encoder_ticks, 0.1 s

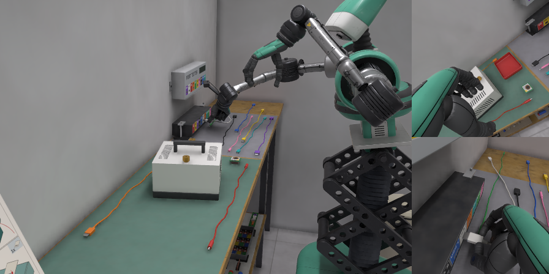R joints 92 19 -96 71 -137 97 -23, 665 -154 26, 48 -1 -87, -3 -100 -1, 4, tips 18 33 106, 18 60 109, 6 45 63, -10 42 56, -22 42 51. L joints -30 84 85 131 94 -96 36, 373 332 308, 0 0 -100, -100 0 0, 61, tips 15 -9 125, 21 -85 126, 4 -85 125, -12 -86 122, -27 -87 110. Torso joints 193. Base. Camera 218 1621 538, 24 -92 -30, -97 -26 1
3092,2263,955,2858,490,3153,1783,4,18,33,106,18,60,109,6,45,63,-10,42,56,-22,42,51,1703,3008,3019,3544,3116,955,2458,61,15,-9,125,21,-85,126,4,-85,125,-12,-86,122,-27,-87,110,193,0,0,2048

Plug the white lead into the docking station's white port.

3092,2259,956,2849,491,3149,1778,0,19,43,102,20,50,103,7,44,63,-11,43,56,-21,42,51,1702,3008,3018,3543,3116,956,2458,61,15,-9,125,21,-84,126,4,-84,125,-12,-86,122,-27,-87,109,193,0,0,2048
